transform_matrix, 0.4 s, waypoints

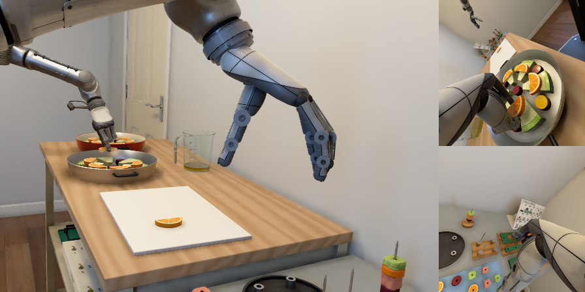R 502 -662 273, 0 0 -100, 71 -71 0, 104, tips 9 -10 133, 25 112 135, 7 113 135, -11 113 131. L 552 397 78, 26 1 -97, -2 100 0, 16, tips 15 -27 134, 16 -73 135, 7 -47 72, -11 -45 64. Base. Camera 187 -1065 385, 49 85 -19, 87 -49 7
right matrix: 0.706 0.709 0.001 0.502 0.709 -0.706 0.003 -0.662 0.003 -0.001 -1.000 0.273; gripper: 0.104; thumb: 0.009 -0.010 0.133; index: 0.025 0.112 0.135; middle: 0.007 0.113 0.135; ring: -0.011 0.113 0.131
left matrix: -0.965 -0.017 0.262 0.552 -0.016 1.000 0.007 0.397 -0.262 0.003 -0.965 0.078; gripper: 0.016; thumb: 0.015 -0.027 0.134; index: 0.016 -0.073 0.135; middle: 0.007 -0.047 0.072; ring: -0.011 -0.045 0.064
base: 0.000 0.000 0.000

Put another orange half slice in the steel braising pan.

right matrix: 0.706 0.709 0.001 0.502 0.709 -0.706 0.003 -0.662 0.003 -0.002 -1.000 0.272
left matrix: -0.967 -0.017 0.255 0.552 -0.017 1.000 0.002 0.396 -0.255 -0.002 -0.967 0.051; gripper: 0.001; thumb: 0.013 -0.033 0.133; index: 0.017 -0.067 0.134
